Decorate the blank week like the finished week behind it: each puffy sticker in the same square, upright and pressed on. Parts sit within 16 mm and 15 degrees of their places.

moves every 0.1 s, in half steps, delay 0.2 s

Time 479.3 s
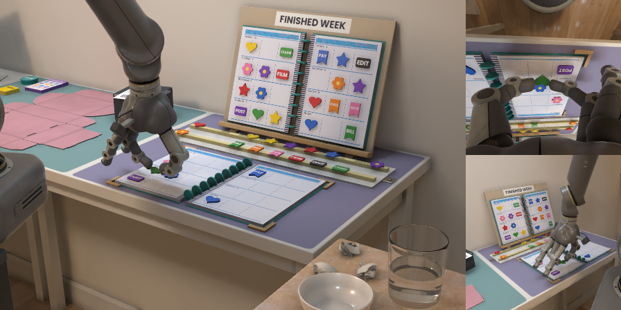C521 R456641584503599516419493558024t500473658i530611667m500521660r470611667e408492540

hold
hold
hold
R500502500t500502499m500497499
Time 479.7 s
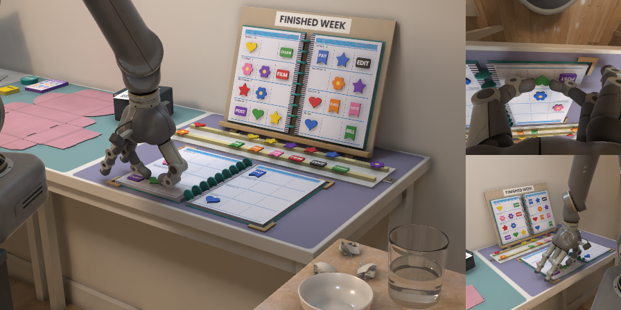C521 R456643584502599516419492558024t500473658i530611667m500521660r470611667e409493541

R500506500t500501500m500499500
Rt500499500m500501500
Rt500497500m500502500
Rt500496500m500504500
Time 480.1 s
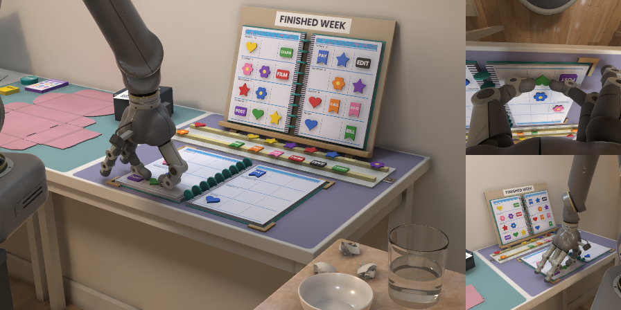C521 R456644584502599516419492558024t500473658i530611667m500521660r470611667e410493541

R500498500499500502500t500494500i500505497m500508500r500505497
R499490504495500507500t500496500i500509493r500509493
R495484507489500511500i500510492r500510492e492502516
R478490513487500512500i500508493m500503500
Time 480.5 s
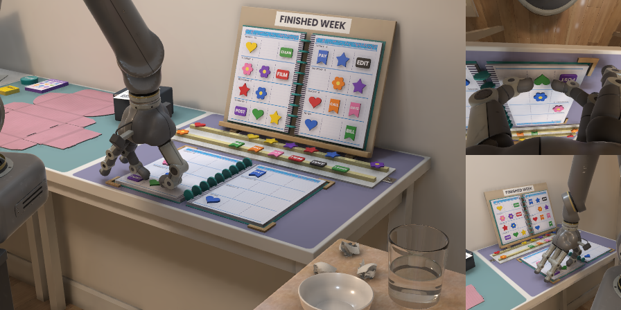C521 R455643584500599515419491559035t500469658i530616665m500527660r470617664e410493542

R463500522489500513500i500506495r500507494
R473514515493500508500r500507494
R491524505
R498518499r500505496
